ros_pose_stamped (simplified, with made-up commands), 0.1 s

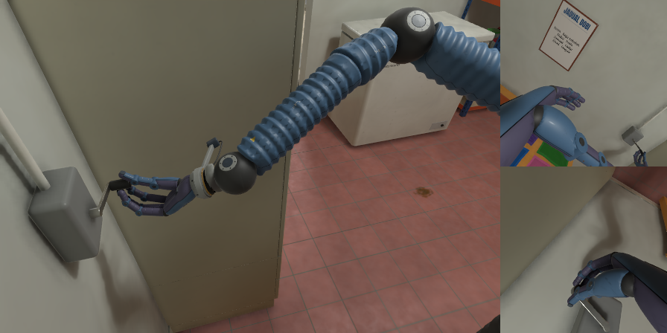R 1040 -497 1193, 91 -30 30, 32 5 -94, 21, tips 15 25 145, 24 57 142, 6 65 143, -10 53 137. L 605 172 1438, 54 -82 -19, -83 -55 3, 116, tips 15 27 139, 23 -111 142, 6 -111 142, -11 -111 137. Camera 905 24 1662, -18 -71 -68, -96 26 -2
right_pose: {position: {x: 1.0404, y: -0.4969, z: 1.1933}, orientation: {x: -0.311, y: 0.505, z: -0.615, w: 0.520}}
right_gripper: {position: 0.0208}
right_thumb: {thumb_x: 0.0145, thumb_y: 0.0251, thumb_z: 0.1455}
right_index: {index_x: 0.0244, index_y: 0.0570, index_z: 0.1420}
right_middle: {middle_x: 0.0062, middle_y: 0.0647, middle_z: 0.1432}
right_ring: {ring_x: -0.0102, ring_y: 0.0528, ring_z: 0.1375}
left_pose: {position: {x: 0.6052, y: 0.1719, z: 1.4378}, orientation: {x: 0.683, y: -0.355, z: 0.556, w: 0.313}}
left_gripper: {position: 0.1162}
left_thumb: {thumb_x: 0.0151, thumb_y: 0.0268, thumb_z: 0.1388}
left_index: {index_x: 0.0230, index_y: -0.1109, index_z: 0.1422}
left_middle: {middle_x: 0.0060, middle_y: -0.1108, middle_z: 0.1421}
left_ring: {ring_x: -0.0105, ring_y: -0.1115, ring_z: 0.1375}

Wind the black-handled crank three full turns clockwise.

right_pose: {position: {x: 1.0429, y: -0.5017, z: 1.2229}, orientation: {x: -0.368, y: 0.417, z: -0.684, w: 0.472}}
right_gripper: {position: 0.0058}
right_thumb: {thumb_x: 0.0232, thumb_y: 0.0661, thumb_z: 0.1386}
right_index: {index_x: 0.0197, index_y: 0.0340, index_z: 0.1310}
right_middle: {middle_x: 0.0052, middle_y: 0.0414, middle_z: 0.1341}
left_pose: {position: {x: 0.6053, y: 0.1711, z: 1.4371}, orientation: {x: 0.683, y: -0.355, z: 0.556, w: 0.313}}
